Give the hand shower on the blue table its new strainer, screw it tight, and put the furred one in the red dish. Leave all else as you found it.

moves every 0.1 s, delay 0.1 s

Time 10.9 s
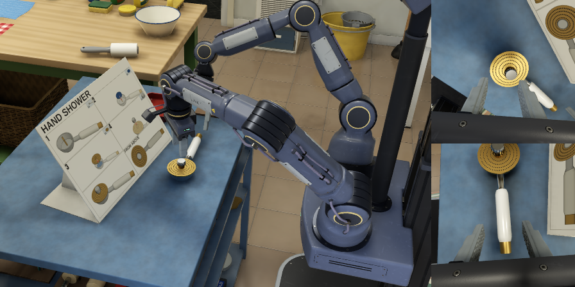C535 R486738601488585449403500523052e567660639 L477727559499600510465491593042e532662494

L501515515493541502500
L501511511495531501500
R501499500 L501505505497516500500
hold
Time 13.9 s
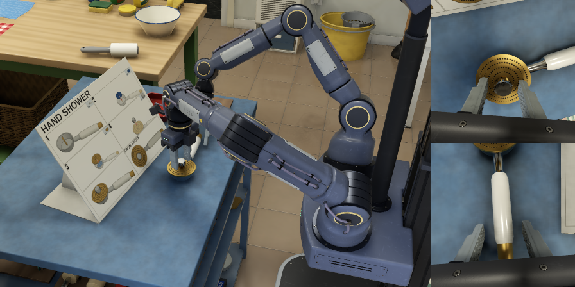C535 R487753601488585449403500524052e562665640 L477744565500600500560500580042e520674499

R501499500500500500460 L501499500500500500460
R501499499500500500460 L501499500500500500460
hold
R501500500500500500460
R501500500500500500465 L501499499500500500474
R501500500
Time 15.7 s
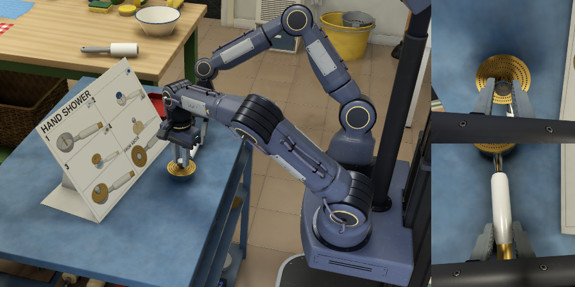C535 R486753601488585449403500524025e562665640 L478744565500600500411500546023e526666506

L501499501500445500500
L501499501500447500500
L501499500500445500500
L501499500500445500500
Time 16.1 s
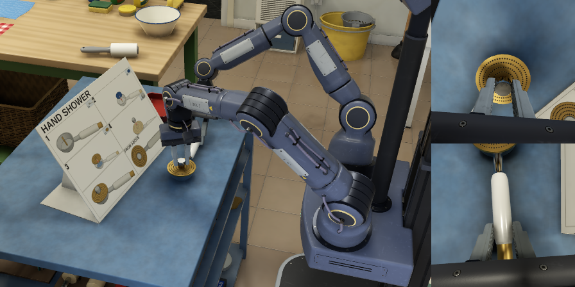C535 R486753601488585449403500524025e562665640 L478744565500600500406500467023e529663510

L500499500500446500500
L500499500500446500500
L500499500500445500500
L501499500500445500500
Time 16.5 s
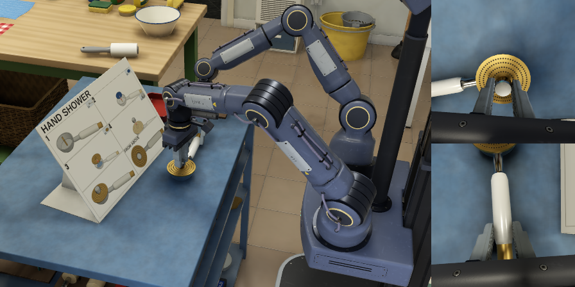C535 R486753601488585449403500524025e562665640 L478744565500600500459500409023e532661514

L501499500500446500500
L500499500500447500500
L500499499500446500500
L500499499500445500500
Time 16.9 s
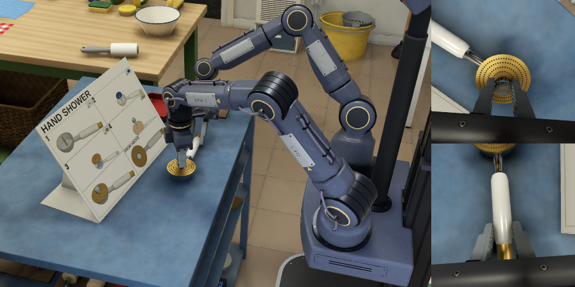C535 R486753601488585449403500524025e562665640 L478744565500600500538500407023e535659519

L501499499500446501500
L501499499499446500500e505498510
L501499499499445500500
L500499499500446500500
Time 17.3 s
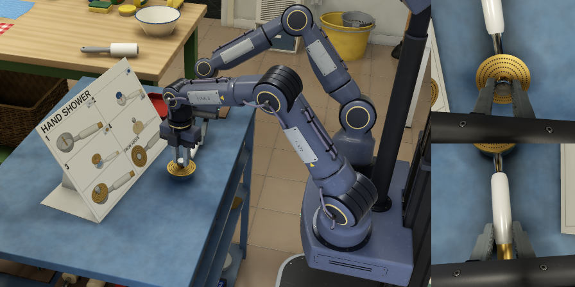C535 R486753601488585448403500524025e562665640 L478744565500600500593500465023e538657523

L501499499500447500500
L501499499500446500500
L501499499499446500500
L501499499499452500500
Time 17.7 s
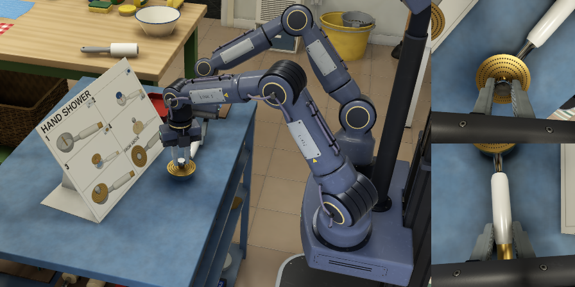C535 R486753601488585449403500524025e562665640 L478744565500600501590500543023e541656529

L501499499500463500500
L501499499500471500500e506502514
L501500499500474500500e510504524
L501500499500479500500e512506529
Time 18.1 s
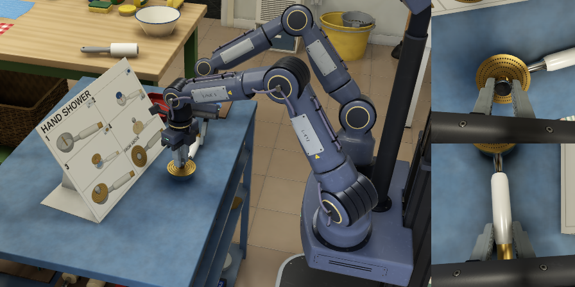C535 R487753601488585449403500524025e562665640 L478744565500600500555500584023e544657535

L501499499
L501499499500497500500
hold
hold
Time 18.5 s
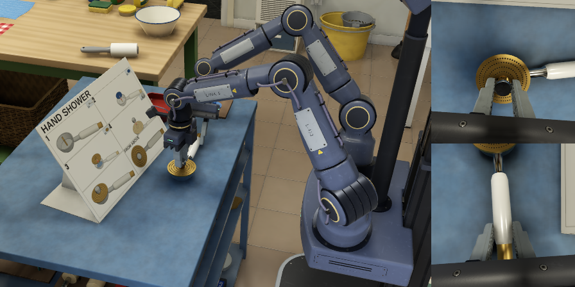C535 R487753601488585448403500523025e562665640 L478744565500600500542500591023e548658542

L501499499500501500512
hold
hold
hold
hold
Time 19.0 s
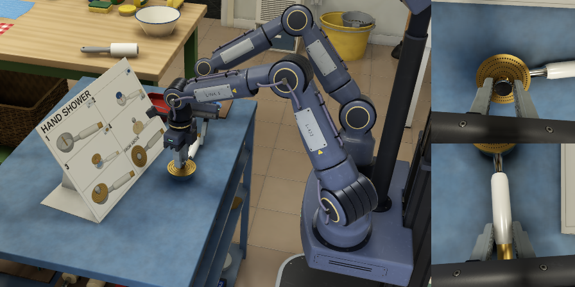C535 R487753601488585448403500523025e562665640 L478744565500600500543500590034e548658542

hold
L500500500500510500500e501503506
L500500500500531500500
L501499500500548500500
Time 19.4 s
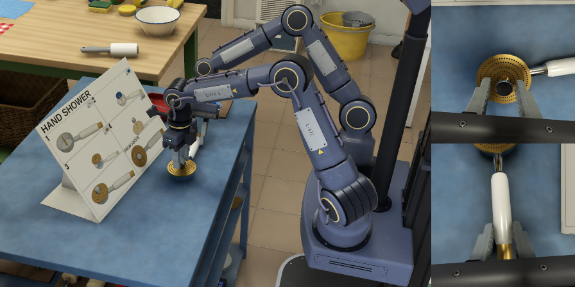C535 R487753601488585449403500523025e562665640 L478744565500600500553500585035e548658542

L501499499500554500500
L501499499500554500500
L501499500500554500500
L501499500500553500500
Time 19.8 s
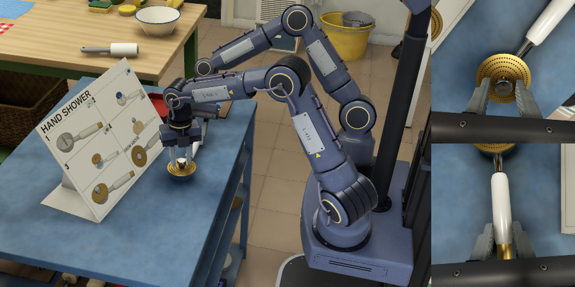C535 R487753601488585448403500523025e562665640 L478744565500600500598500521035e545657537

L501500500500554500500
L501499499500553500500
L501499499500554500500
L501500499500555500500
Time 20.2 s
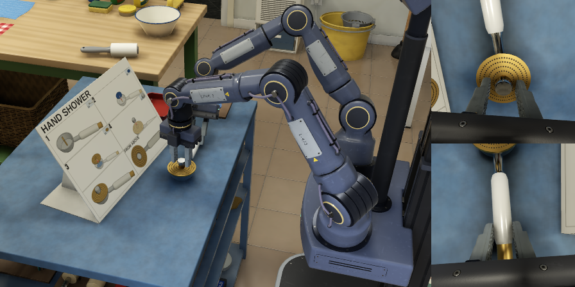C535 R487753601488585449403500523025e562665640 L478744565500600500583500444035e542657530

L501500500500553500500
L501499500500554500500
L501499499500554499500
L501499499500554499500
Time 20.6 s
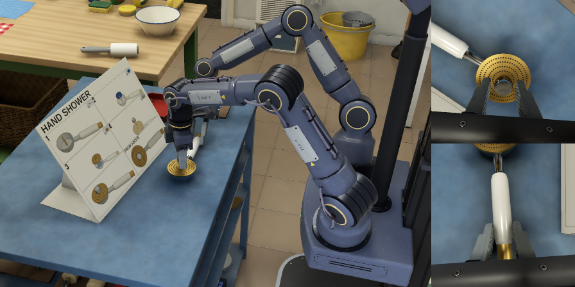C535 R487753601488585449403500523025e562665640 L478744565500600500517500401035e539657524

L500499500500555500500
L501499500500554500500
L501500500500554500500
L501500500500555500500
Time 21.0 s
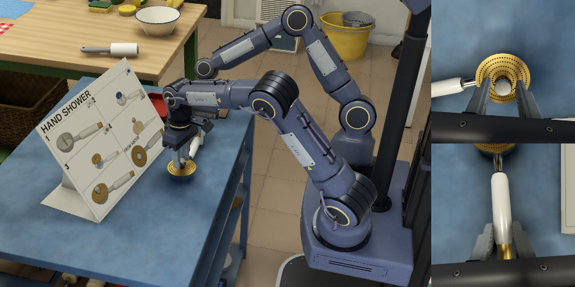C535 R487753601488585448403500523025e562665640 L478744565500600500440500420035e536658519

L501499499500554500500
L501499499500553500500
L501500500500554500500
L501500500500554500500
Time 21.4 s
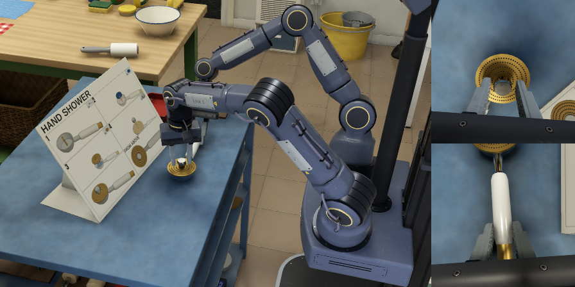C535 R487753601488585448403500523025e562665640 L478744565500600500401500489035e533660514

L501499500500554500500
L501499499500553500500
L500499499500555500500
L501500500500555500500
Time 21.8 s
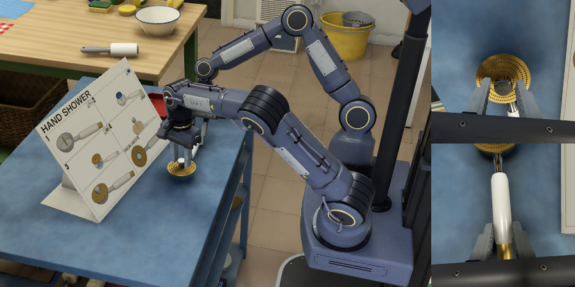C535 R487753601488585448403500523025e562665640 L478744565500600500424500565035e530663510

L501500500500554500500
L501500500500554500500
L501499500500553500500
L501499500500553500500
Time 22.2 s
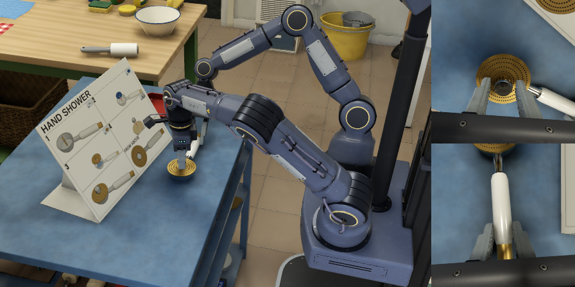C535 R487753601488585448403500523025e562665640 L478744565500600500495500600035e527666507

L501499500500553500500
L501500499500544500500
L501500499500522500500
hold
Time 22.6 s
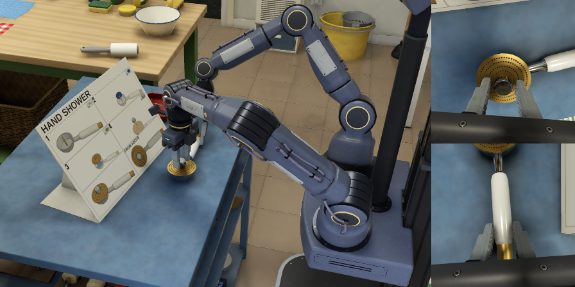C535 R487753601488585448403500523025e562665640 L478744565500600500559500580035e524668503

hold
L501499500500500500465
hold
hold
hold
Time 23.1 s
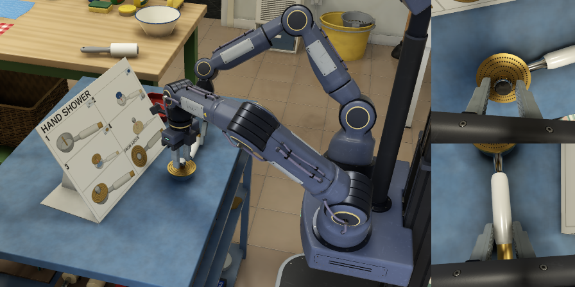C535 R487753601488585448403500523025e562665640 L478744565500600500561500579030e524669503

hold
hold
L500499500500497500500
L500499500500479500500
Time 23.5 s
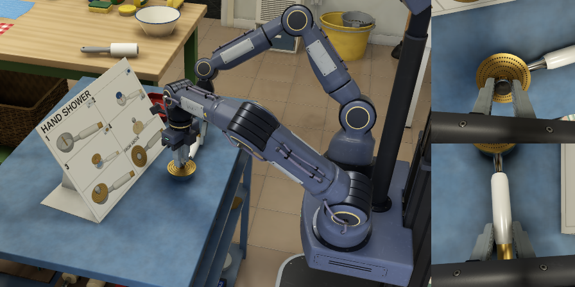C535 R487753601488585448403500524025e562665640 L478744565500600500560500580023e524669503

L500499500501459500500
L501499499501449500500
L501499499500446500500
L501499499500446500500
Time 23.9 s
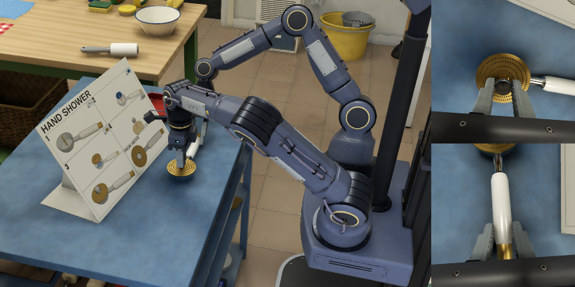C535 R487753601487585449403500524025e562665640 L478744565500600500504500600023e526667505

L501499499500446500500
L501499499500446500500
L501499499500446500500
L501499499500446500500
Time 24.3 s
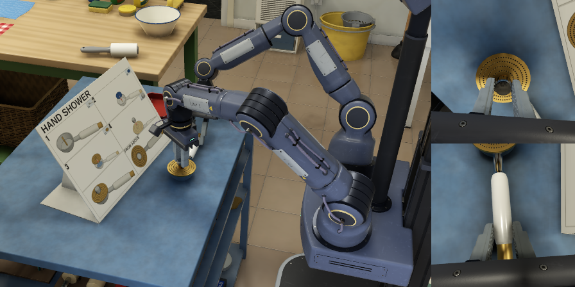C535 R487753601488585448403500524025e562665640 L478744565500600501431499572023e529663509

L501499499499445500500
L501499499499446500500
L501499499500446500500
L501499499500445500500
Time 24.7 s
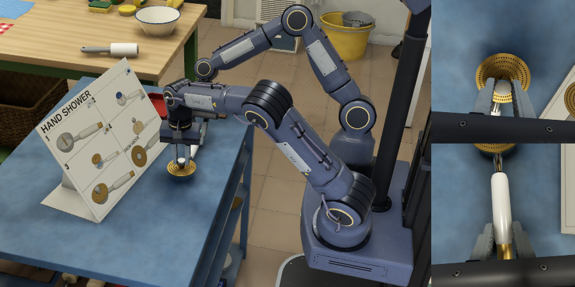C535 R486753601488585448403500523025e562665640 L478744565500600500400500499023e532661513

L501499499500446500500
L501499499500445500500
L501499499500445500500
L501499499500446500500
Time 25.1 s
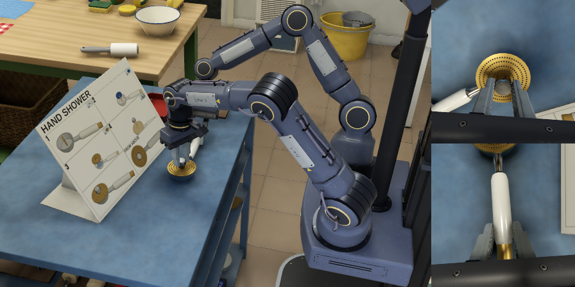C535 R487753601488585448403500523025e562665640 L478744565499600500432500427023e535659517

L501499499500446500500
L501499499500445500500
L501499499500445500500
L501499499500446500500
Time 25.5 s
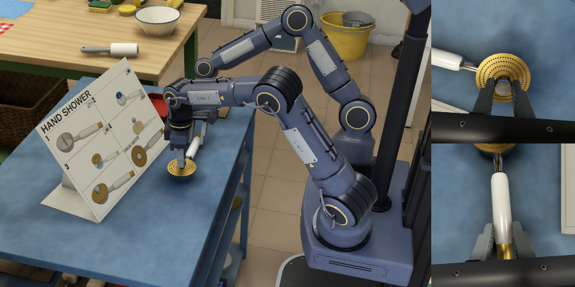C535 R487753601488585448403500523025e562665640 L478744565500600500507500400023e538657522

L501499500500446500500
L501499500500447500500
L501499500500445500500
L501499500500446500500
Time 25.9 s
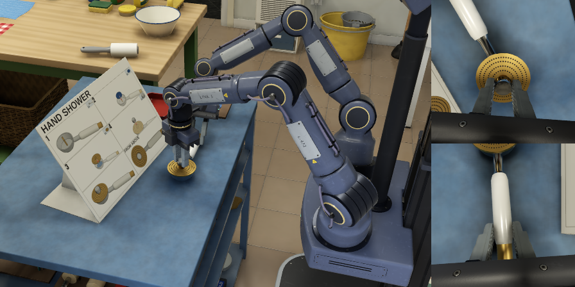C535 R487753601488585448403500523025e562665640 L478744565500600500577500436023e541657528

L501499500500447500500
L501499500500446500500
L501499500500446500500
L501499500500447501500
